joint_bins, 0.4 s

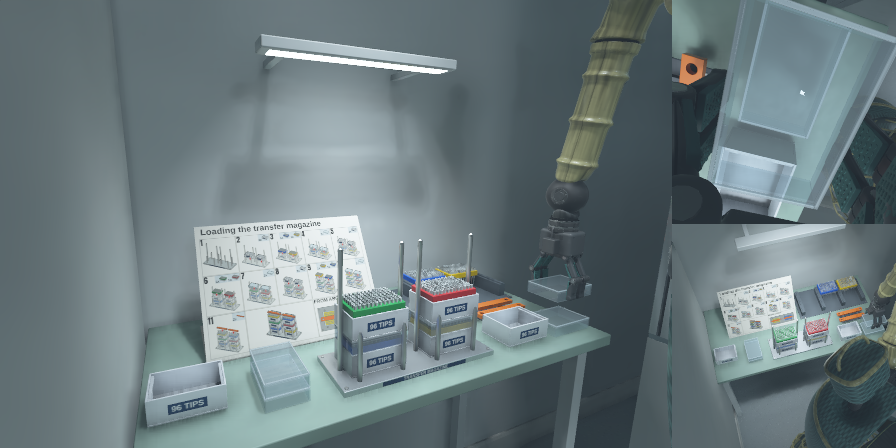R joints 153 38 -41 126 -42 -11 -78, 380 -621 100, 0 -1 -100, -91 41 0, 81. Torso joints 767. Base. Camera 216 389 423, 65 -74 -18, -75 -66 0

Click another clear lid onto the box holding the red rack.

156 104 135 142 145 104 128 158 128 128 128 128
